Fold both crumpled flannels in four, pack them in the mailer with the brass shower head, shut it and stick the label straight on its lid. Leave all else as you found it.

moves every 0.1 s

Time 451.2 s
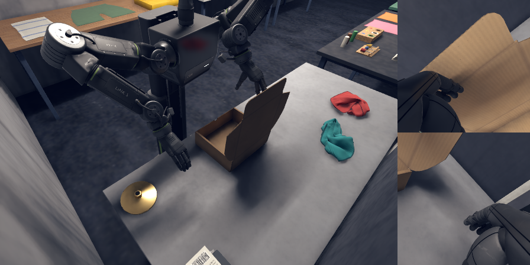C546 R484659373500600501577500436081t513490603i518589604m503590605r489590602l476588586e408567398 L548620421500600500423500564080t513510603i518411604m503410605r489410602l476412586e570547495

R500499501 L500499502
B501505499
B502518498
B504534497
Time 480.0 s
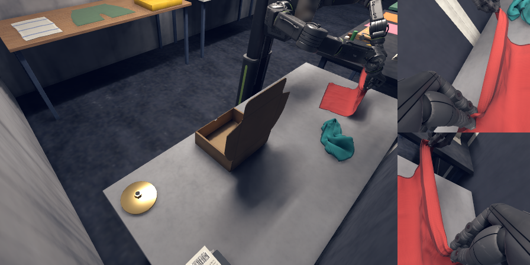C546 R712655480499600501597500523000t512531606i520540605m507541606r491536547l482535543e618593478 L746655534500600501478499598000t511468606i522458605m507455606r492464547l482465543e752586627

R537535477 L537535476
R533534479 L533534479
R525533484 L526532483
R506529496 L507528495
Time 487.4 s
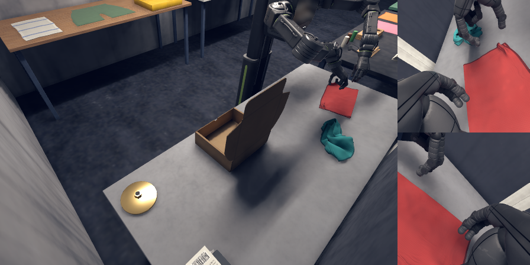C546 R692670511500600500577500436044t513511604i520568605m505568605r492534555l482533550e616604478 L727670530500600501528499596045t512490604i520432605m506432605r492466555l483467550e752596619

R508513520500524500500e552488516 L500512476499512500500
R508513521500523500500e560472522 L501512476499512500500
R508512520500523500500e563465528 L501512476499512500500
R507512519499524501500e561465533 L501513476500513500500
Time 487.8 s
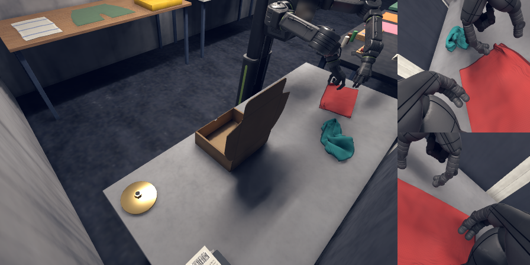C546 R695674517500600501561501421044t513511604i520568605m505568605r492534555l482533550e634598484 L727674523500600500539500592045t512490604i520432605m506432605r492466555l483467550e751599610

R507512518499524500500e555472536 L501512476500513500500
R507512518499524500500e551480540 L500512476500513499500
R507513518500523500500e543489538 L499514476499512499500
R507514518500522500500e536497535 L499516478499512499500
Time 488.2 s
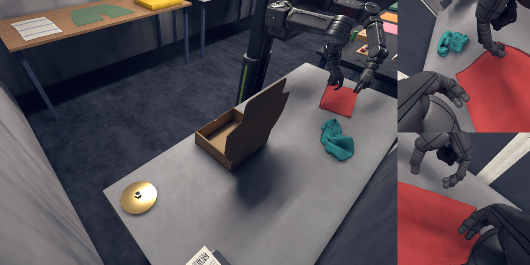C546 R697679523500600500535500406044t513511604i520568605m505568605r492534555l482533550e651590496 L728679514500600500553500585045t512490604i520432605m506432605r492466555l483467550e748606601

R505519515500518500500e527507528 L499519481499510500500
R504525512500514500500e521517522 L499525486499508500500
R502530508500509500500 L499530491
R501533505 L499533495
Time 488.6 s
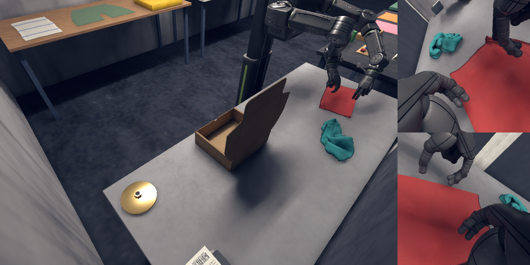C546 R699686527500600500520500402044t513511604i520568605m505568605r492534555l482533550e659594505 L728686509499600500560500580045t512490604i520432605m506432605r492466555l483467550e744613595

R499531502e502531505 L499531498
R499526501e498528501 L499527500
R498519500 L498519501
hold
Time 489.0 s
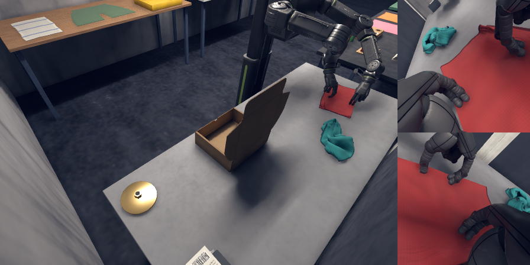C546 R699695527500600500519500402044t513511604i520568605m505568605r492534555l482533550e659603506 L728695509499600500560501580045t512490604i520432605m505432605r492466555l483467550e741620593

hold
hold
hold
Rt500505500i500495500m500495500 Lt501494500i500505500m500505500
hold
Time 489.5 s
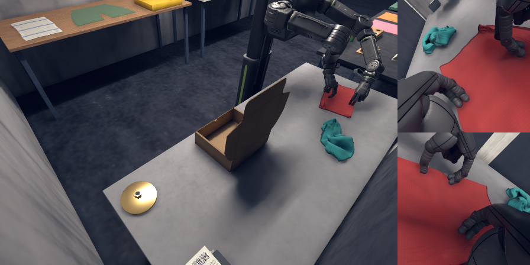C546 R699696527500600499519499402043t513512604i520567605m505567605r492534555l482533550e659604506 L728695509500600499560501580044t512489604i520433605m505433605r492466555l483467550e741620593

Rt500505500i500495500 Li500505500
Rt500504500i500495500m500496500 Lt500495500i500505500m500504500
Rt500504500i500495500m500496500 Li500505500m500504500
Ri500495500m500496500 Lt500496500i500505500m500504500
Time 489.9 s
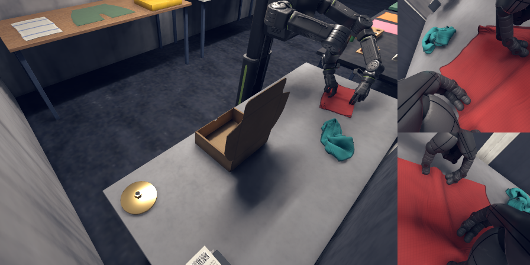C546 R699696527500600499519499402034t513516604i520563605m505563605r492534555l482533550e659603506 L728695509500600499560501580034t512485604i520438605m505439605r492466555l483467550e741620593

Rt500504500i499495500m500496500 Lt500496500i500505500m500504500
Ri499494500m500496500 Lt501496500i500505500m500504500
Rt500504500m500496500 Lt501495500i500506500m500504500
Ri500494499m500495500 Li500506500m500504500
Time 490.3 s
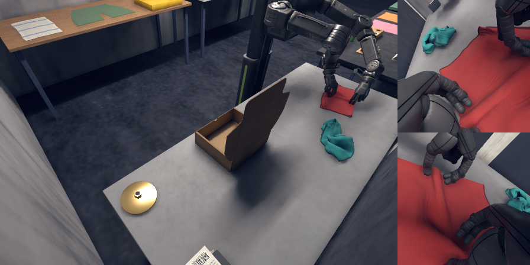C546 R699695527500600499519499402027t513520604i520560606m505559605r492534555l482533550e659603506 L728695509500600499560501580026t512482604i520443606m505444605r492466555l483467550e741620593

Rt500504500i500493499m500495500 Lt500495500i499506500m500504500
Ri500494500m500495500 L500503501t500495500i499506500m500504501
Rt500504500i499495500m500495500 Lt500495500i499507499m500504500
Rt500504500i499494500m500495500 Lt500495500i500508499m500505500
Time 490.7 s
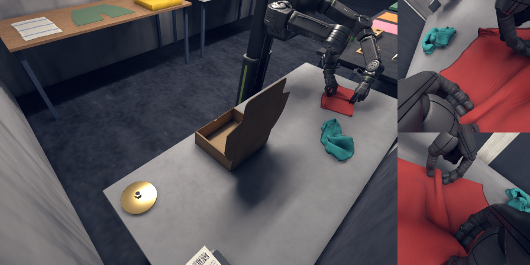C546 R699695527500600499519499402019t513523604i521556606m505555606r492534555l482533550e659603506 L728695509499600499560501580016t513477605i520448606m505449605r492466555l483467550e741620593

Rt500504500i499493499m500494499 Lt500495500m500505500
Rt500504500i500492499m500494499 Lt500495500i499506500m500505500
Rt500504500i500495499m500494499 Lt500495500i499506500m500505500
Rt500504500i499498499m500495500 Lt500494500i499507499m500505500
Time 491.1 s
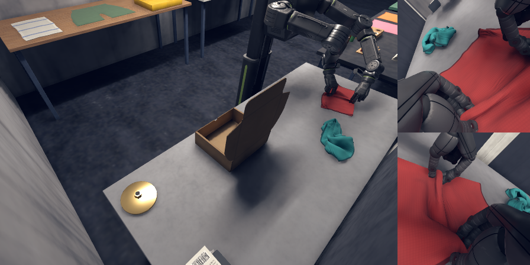C546 R699695527501600499519499402010t513528604i521553606m506549605r492534555l482533550e659603506 L728695509500600499560501580006t513473605i521453606m506455605r492466555l483467550e741620593

Rt500504500m500495500 Lt500494500i499508498m500505500
Rt500504500m500495500 Lt500496500i499507498m500506500
Rt500505500m499499500 Lt500493498i498504499m499503499
Rt500505500 Lt501486496i497507498m499506497r500500499l500500499
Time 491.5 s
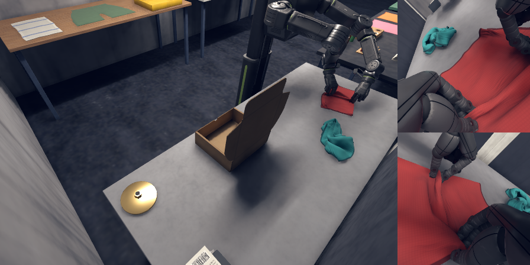C546 R699695527500600499519499402006t513531605i520551605m506547606r492534555l482533550e659603506 L728695509500600499560501580002t513472606i521458606m506458606r492466555l483467550e741620593

Rt500506499 Lt501480493i497509496m498509495r500500497l500500498
Rt500507499 Lt502479493i497510496
Ll501500498
Rt499506499 Lr500500498l501500498
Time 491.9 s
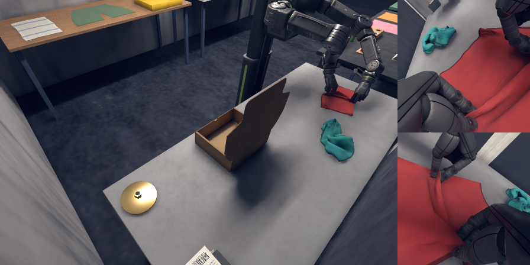C546 R699695527500600499519499402002t513535605i520552605m505549606r492534555l482533550e659603506 L728695509500600500560500580000t513471606i521459605m502459606r492466553l483467548e741620593

Rt500506498i500498500m500497499 Lr500500498
Rt500511496i499495499m500494498r500500498l500501499 Lr500500498l500500498
Rt501516493i499493498m500491496l501500498 Lr500500498l500500498
Rt501516493i499493498r500500497l501500498 Lr499500498
Rm499491496l501500498 Lr499500498l500499498
Ri499494498r500500498l501500498 Lr500499498
R498497501r500500498l500500498 L500498500
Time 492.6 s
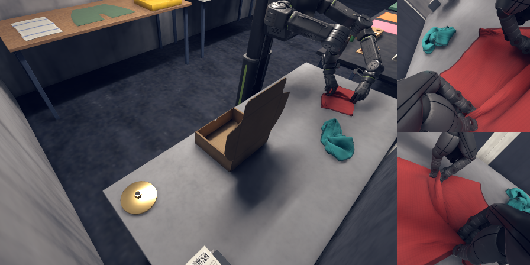C546 R699695527500600499519499402000t513537605i520550605m506549605r492534552l483533547e659603506 L728695509500600500560500580000t513471606i521459605m502459606r492466549l482467544e741620593

R498487501r500500498l500500498e501486499 L500488500r500499499l500499499
R498476500r500500498l500500498e501477498 L500477500
R498467500r500500498e501468498 L500467501r499499499e509479504
R498463501500499500500r500501498l500501498e499466498 L499462503l500499500e510475505
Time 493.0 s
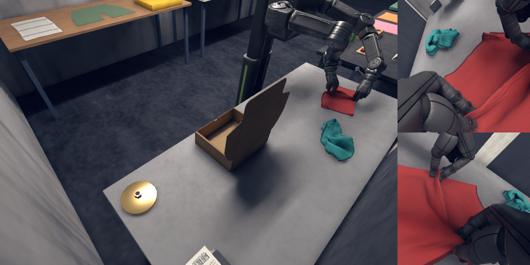C546 R699690527500600500519500402000t513537604i520550605m505548605r492534549l482533545e659598505 L729690509500600500560500580000t513471606i521459605m502459606r492465547l482465543e743616594

R498460501500498500500e497463497 L499459504500498500500r500499499
R497458500500496500500e493463494 L500456505500496500500
R497454499500495500500r500501499l500501499e489461492 L501454507501495500500
R496452498500493500500e487459493 L501452509501493500500
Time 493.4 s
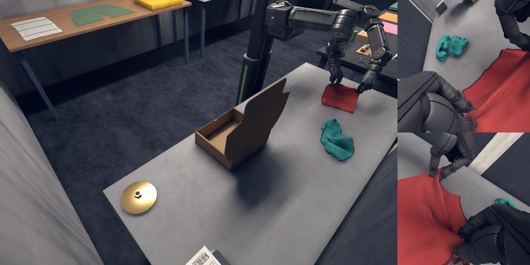C546 R699677527500600500522500403000t513537604i520550605m505548605r492535548l482534543e658586504 L729677510500600499558500582000t513471606i521459605m502459606r492464547l482465543e747607597

R496452498500491500500e487452499 L501452511501492500500
R496454498500489500500r499501499e485451501 L501454514500490500500
R496459498500486501500e483456500 L502458518500487500500
R496464497500484501500 L502464523500484500500
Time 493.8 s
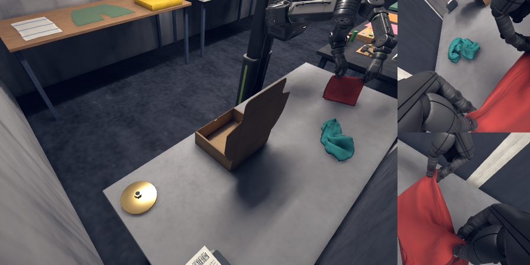C546 R698663526501600500531500405000t513537604i520550605m505548605r492536547l482535543e653570503 L730663513500600500550500586000t513471606i521459605m502459606r492464547l482465543e750596604

R497469496500481500500 L502468526500481501500
R497472495500479500500 L501472529500479501500
R497474495500477500500 L501475530501478500500
R498477496500477500500e472488484 L499477530501478500500
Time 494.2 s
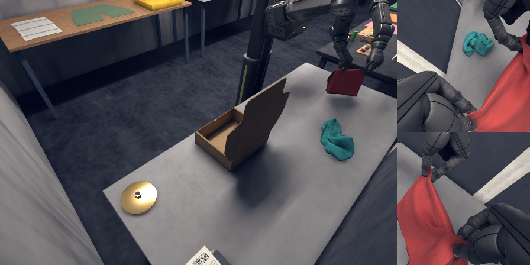C546 R697652525500600500553500415000t513537604i520550605m505548605r491536547l482535542e645562500 L731652523500600500528500596000t512471606i521459605m502459606r492464547l482465543e752587615

R499481496500477500500e472495481 L498481530501478500500
R502485495500477500500e474501481 L496485530500478500500
R503489495500477500500 L495490530500478500500
R505493496500477499500 L493493529500478500500
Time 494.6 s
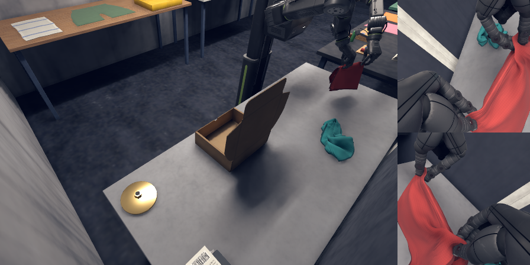C546 R698647524499600500571500430000t514538604i520550605m505548605r491536547l482535542e637561495 L730647531500600500507500600000t512471606i521459605m502459606r492464547l482465543e752583625

R506495496500477499500 L492495529500478501500
R506497497500478499500 L491496529500478501500
R506497496500478500500 L492497529500478500500
R505497497500481500500e490499495 L493498524500481500500
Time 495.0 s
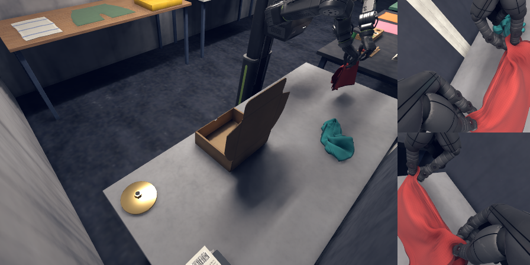C546 R700646522500600500588500452000t514538604i520550605m505548605r491536547l482535542e631561491 L728646542500600500480500598000t512471606i521459605m502459606r492464547l482465543e751584633

R503498497e493498497 L495498515
Re497499499
hold
hold
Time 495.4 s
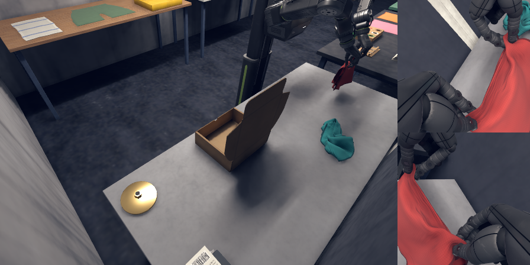C546 R702645522500600500593500462000t514538604i520550605m505548605r491536547l482535542e630560490 L727645545500600499469501595000t513471606i521458605m502459605r492464547l482465543e751585635

hold
hold
hold
R505510493 L506510493
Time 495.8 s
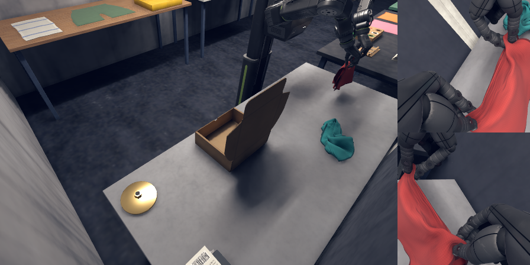C546 R702645522500600500593500462000t514538604i520550605m505548605r491536547l482535542e630561490 L727645546500600500469500595000t513471606i521458605m502459605r492464547l482465543e751585635

R512520485 L513520485e502504483
R518529478 L519529479
R520532475 L521532476
R520533475e510533492 L522532475
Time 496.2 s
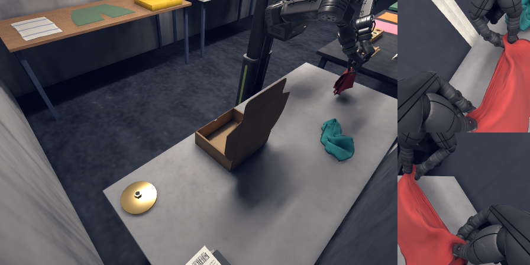C546 R706651517500600500593500462000t514538604i520550605m505548605r491536547l482535542e633567489 L731651541500600500469500595000t513471606i521458605m502459605r492464547l482465543e752587630

R520531475e509536492 L522532476
R520530475e510533495 L522530476
R521528474e510536496 L522528475
R522527474e509536497 L522527475
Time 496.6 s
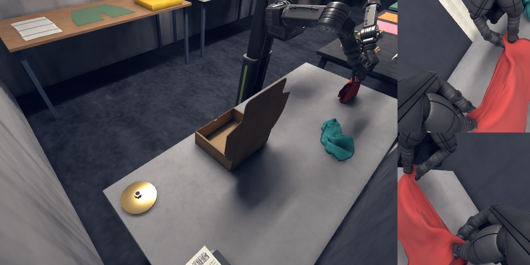C546 R713661510499600500593501463000t514538604i520550605m505548605r491536547l482535542e636577487 L738661533499600500469500595000t513471606i521458605m502459605r492464547l482465543e752590622

R522527474 L523526475
R521527474499500498500 L523526475499500498500
R521527474498500497500 L523526475498500497500
R521526475496500496500 L522526475496500496500
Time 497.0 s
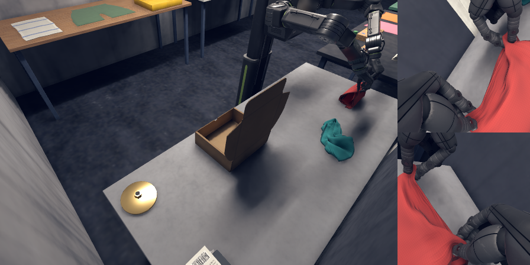C546 R721671500500600500593499463000t514538604i520550605m505548605r491536547l482535542e639587487 L746671524500600500469500595000t513471606i521458605m502459605r492464547l482465543e752595614

R521526475495501496500 L522526475495500496500
R521526475494501495500e507541505 L522526476494500495500
R521527475494501495500e505547505 L522526476494500495500e492522475
R520527475494501494500e501551506 L522526476494501494500
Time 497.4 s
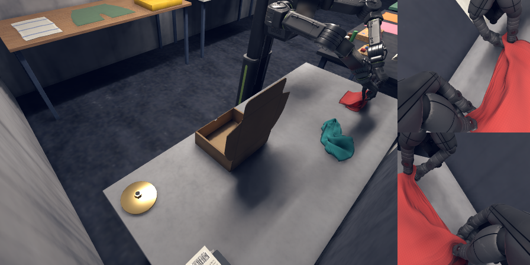C546 R729679493505600494593493463000t514538604i520550605m505548605r491536547l482535542e642598489 L754680516505600494469507595000t513471606i521458605m502459605r492464547l482465543e750602607

R520527475494501494500e505546511 L522526475494501494500
R519526476495501495500 L521525477495500494500
R518525477496501496500 L520524478495500495500
R517522479497501497500 L519521480
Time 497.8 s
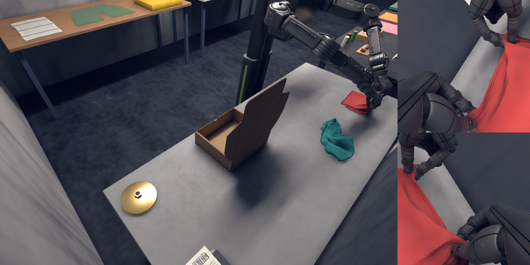C546 R736688485510599489592487464000t514538604i520550605m505548605r491536547l482535542e644610493 L761688508510599489470513594000t513471606i521458605m502459605r492464547l482465543e747609600

R515519481 L517519482i496509496
R510513487t500506497i499498499m500497498r500500501l500500501 L512512488t501487496i498503499m503502498r500501501l500500501
Rt499492500i500505500m500506499r500498505l500499503 Lt500501498i501490501m502491499r500502505l500501502
Rt499482500i500510500m500512500l501498506 L502501498t500510499i500483500m502482500l501502506
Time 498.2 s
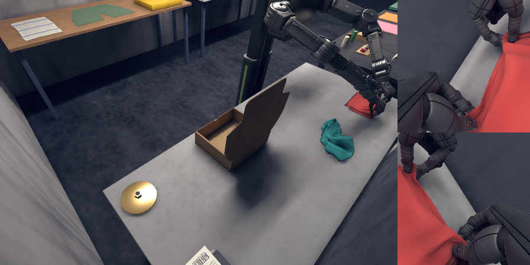C546 R740693480511599488592485464001t514537604i520551605m505549605r491535549l482535544e648616498 L766693504511599488470515594001t513470605i521456606m505456605r492465548l482465544e744612593

Rt498480500i500510500m500512500r500499506l500499504 Lt499513499i500483500m501482500l500501504
Rt499486500 Li499487498r500500502
Rt500494500i500502500r500499502l500500501 Lt500505500i499494499m500496500r500500502l500500501
Rr500500502l501500501 Lt500501500l500500501
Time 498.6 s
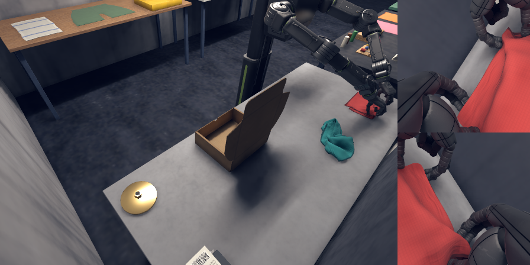C546 R741693479512599487592484463030t512518604i520561605m505561605r491534554l481533548e649616498 L766693503512599487470516594030t512482604i520439606m505439605r492466553l482466548e744612593

R498497502l501500501 L498497501r500500502
R496487503m500499500l500500501 L496488503i500501500l500500501
R494476505m500500501l500500501 L495477506r500500502l501501502
R490467507501499500500 L493468510501501500500l501501501
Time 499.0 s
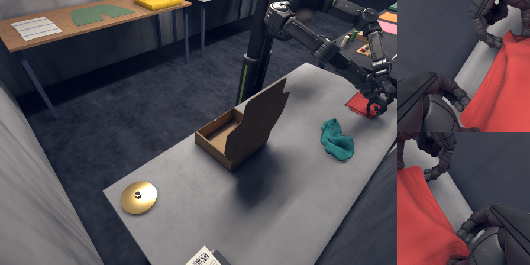C546 R740690480512598487592484463031t513517604i520561605m505561605r491534556l482533549e647614496 L766690504512599487470516594030t512482604i520439605m505439605r492466555l482467549e745611595

R485464509501498502500t500499500i500501500m500501500e486469481 L493463515502502501500t500501500i500499500m500499500
R477462509503495503500 L492462523504505503500
R470462509505493505500i500502500m500501499 L493462530505507505500t500502500i500498500m500498500
R464462509506492506500t500499500m500501500 L493461535507508506500
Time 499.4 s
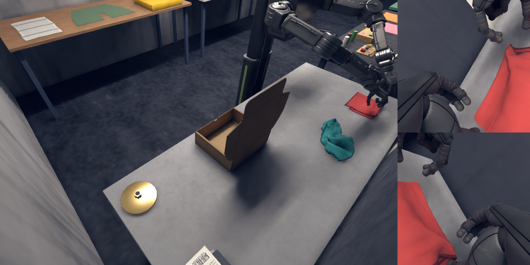C546 R734679482510599490593487467032t513517604i520562605m505562605r491534556l482533550e641603489 L764679510509599490474512596032t512483604i520438605m505438605r492466556l482467550e749600601

R462461510507491507500t500498500i500502500m500502500 L493461538507509506500t500502500i500498500m500498500e509466533
R461461511507490508500 L492461539508509506500
R463463510507490508500 L492463538508509506500
R472474508 L493473528506507505500
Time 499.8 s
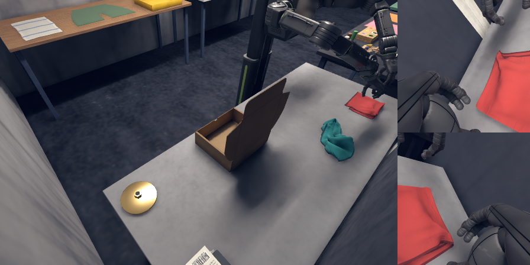C546 R723667485503600497597497476036t513515604i520564605m505564605r491534556l482533550e631590483 L762667522503600497482503598036t512485604i520437606m505436605r492466556l482467550e751589613

R483485505
hold
hold
R499499500
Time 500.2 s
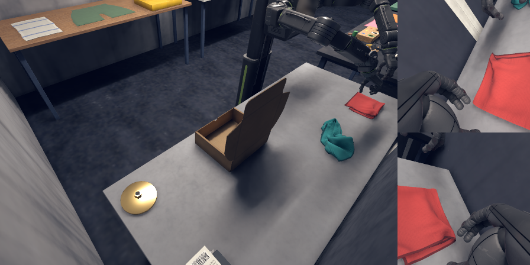C546 R719663486500600500598500479036t513515604i520564605m505564605r491534556l482533550e628587482 L761663526500600500486500599036t512485604i520436606m505436605r492466556l482467550e752587616

hold
hold
B501499496
B504496485
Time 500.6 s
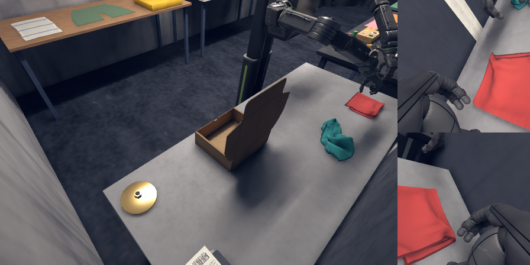C546 R718663486500600500598500478036t513515604i520564605m505564605r491534556l482533550e628587481 L760663525500600500486500599036t512485604i520436606m505436605r492466556l482467550e752587616

B508492469
B512488453
B515484440
B517481431
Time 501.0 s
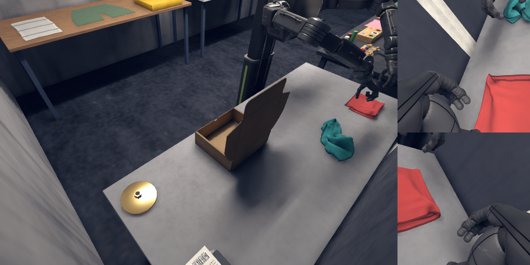C546 R704663469500600500594500467036t513515604i520564605m505564605r491534556l482533550e613587476 L750663503499600500498500600036t512485604i520436606m505436605r492466556l482467550e752587594

B518480427
B518480427
B516482432
B514484440
